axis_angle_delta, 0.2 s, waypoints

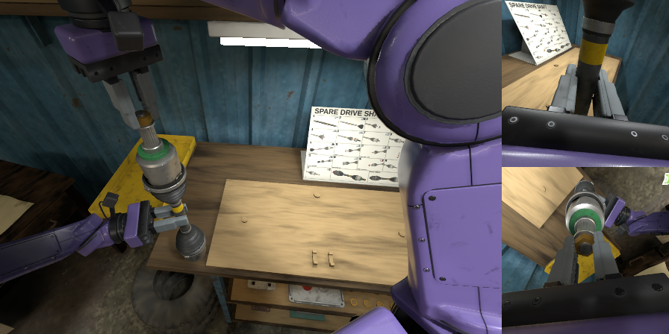R 473 4 527, 2 1 -100, -44 90 0, 23. L 476 1 241, -16 -99 0, -99 16 -1, 25. Base. Head -23 45. Camera 129 -32 715, 65 -28 -71, -40 -92 0

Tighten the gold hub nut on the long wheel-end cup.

right position: -0.5 0.1 0.3; gripper: 0.0
left position: -0.2 0.0 0.6; rotation: -0.94 -0.33 0.05 0.8; gripper: 1.5
base: 0.0 0.0 0.0
head: 0.1 0.0
